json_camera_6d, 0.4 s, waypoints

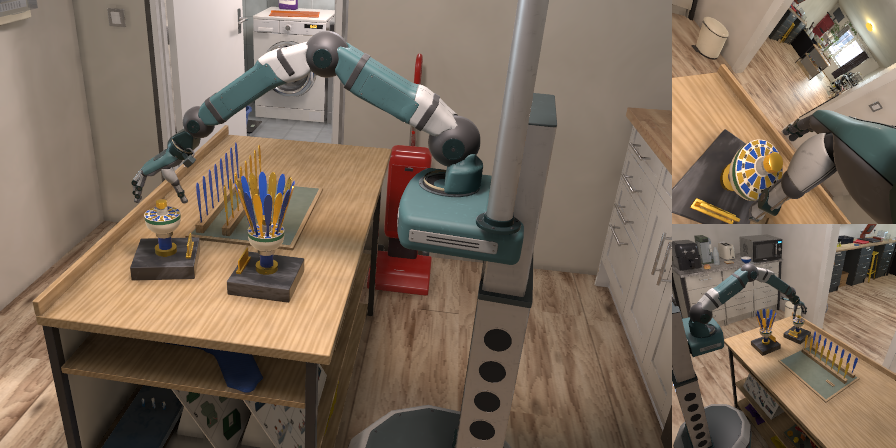R -446 -66 1645, -2 84 54, -100 -5 4, 96, tips 15 -13 123, 24 106 124, 7 107 126. Base. Camera 882, 3 -89 -45
{"arm": {"position": [-0.446, -0.066, 1.645], "rotation": [-0.060, 0.533, -0.844, -0.998, -0.051, 0.039], "gripper": 0.096, "thumb": [0.015, -0.013, 0.123], "index": [0.024, 0.106, 0.124], "middle": [0.007, 0.107, 0.126]}, "base": [0.000, 0.000, 0.000]}

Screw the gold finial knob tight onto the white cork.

{"arm": {"position": [-0.446, -0.078, 1.640], "rotation": [-0.061, 0.533, -0.844, -0.998, -0.050, 0.040], "gripper": 0.096, "thumb": [0.015, -0.012, 0.123], "index": [0.024, 0.106, 0.124], "middle": [0.007, 0.107, 0.125]}, "base": [0.000, 0.000, 0.000]}
